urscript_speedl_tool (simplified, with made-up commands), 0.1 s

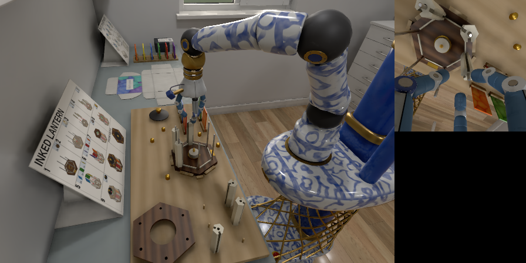R -5 455 639, -1 100 0, -22 0 98, 36, tips 0 -26 147, 22 13 146, -22 13 146. Base. Camera 639, 2 64 77, 100 -3 0

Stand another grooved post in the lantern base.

speedl(in_tool([-0.051, -0.226, -0.012, -0.02, -0.04, 0.23]), a=5)
rq_move(190)
set_thumb([0.000, 0.000, 0.000])
set_index([0.000, 0.000, 0.000])
set_middle([0.000, 0.000, 0.000])
set_base([0.000, 0.000, 0.00])
